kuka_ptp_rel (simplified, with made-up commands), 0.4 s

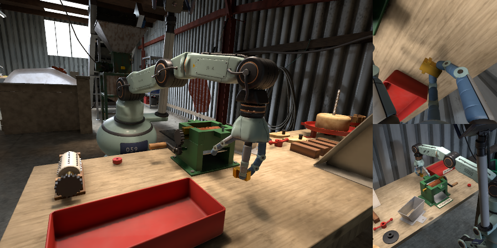R joints -11 60 24 -2 84 0, 666 130 86, 0 0 -100, 98 19 0, 79, tips 0 -111 127, 15 3 149, -15 3 149. Torso joints 157. Base. Camera 996 -246 314, -85 48 -22, 49 87 5

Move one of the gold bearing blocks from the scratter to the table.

PTP_REL {A1 2.59, A2 -3.01, A3 13.01, A4 0.58, A5 -9.99, A6 7.59}
GRIP(64.0)
